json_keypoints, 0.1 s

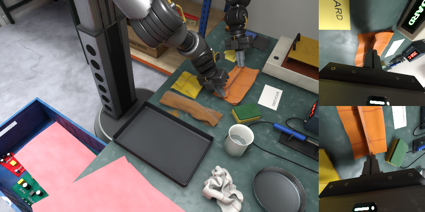R 505 15 37, 50 20 -84, 86 0 52, 2. L 505 225 43, 48 -32 -81, 86 -1 51, 2. Base. Camera 637 -634 741, -35 51 -79, 83 56 0
{"right": {"points": [444.8, -9.2, 137.4, 496.0, 14.9, 31.0, 514.8, 14.9, 42.3]}, "left": {"points": [446.8, 263.4, 140.8, 514.5, 224.9, 48.8, 495.2, 225.1, 37.3]}, "base": [0.0, 0.0, 0.000]}

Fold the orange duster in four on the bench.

{"right": {"points": [435.1, -10.2, 130.6, 488.5, 14.1, 25.4, 505.5, 14.1, 35.9]}, "left": {"points": [436.8, 264.1, 132.7, 505.9, 225.7, 41.7, 487.3, 225.9, 30.2]}}
